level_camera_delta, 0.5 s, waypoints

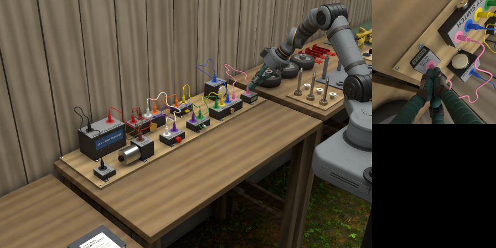R 298 856 1825, -54 82 19, -64 -25 -73, 2. Base. Camera 937, 0 50 87, 100 -1 0

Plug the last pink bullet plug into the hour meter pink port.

R499500500501500501519 B500500500
